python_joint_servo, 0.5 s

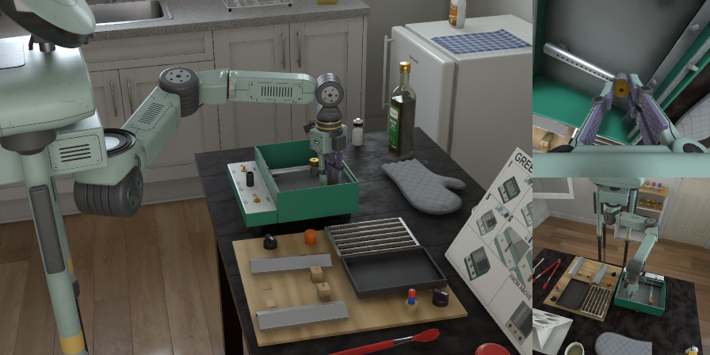R joints -59 104 97 79 75 85 -129, 789 195 93, 0 -1 -100, 94 35 0, 23. Torso joints 617. Base. Camera 150 -1312 939, 27 85 -45, 95 -31 -4
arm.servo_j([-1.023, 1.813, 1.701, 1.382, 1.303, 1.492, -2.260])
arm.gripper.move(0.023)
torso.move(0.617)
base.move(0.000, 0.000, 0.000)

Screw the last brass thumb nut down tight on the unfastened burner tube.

arm.servo_j([-1.031, 1.762, 1.639, 1.382, 1.365, 1.533, -1.128])
arm.gripper.move(0.000)
